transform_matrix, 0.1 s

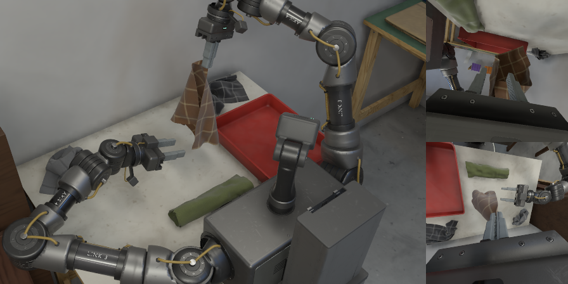R 441 -67 391, -9 33 -94, -23 91 34, 2. L 423 52 153, -9 -95 -31, 100 -9 0, 44. Base. Camera -474 658 1212, 56 -46 -69, -61 -79 3
right matrix: -0.970 -0.230 -0.085 0.441 -0.245 0.911 0.333 -0.067 0.001 0.344 -0.939 0.391; gripper: 0.002
left matrix: 0.028 0.996 -0.087 0.423 0.307 -0.092 -0.947 0.052 -0.951 -0.001 -0.309 0.153; gripper: 0.044
base: 0.000 0.000 0.000

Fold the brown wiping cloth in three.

right matrix: -0.969 -0.230 -0.085 0.440 -0.246 0.910 0.334 -0.057 0.001 0.344 -0.939 0.391; gripper: 0.001
left matrix: 0.025 0.997 -0.079 0.420 0.308 -0.083 -0.948 0.046 -0.951 -0.001 -0.309 0.149
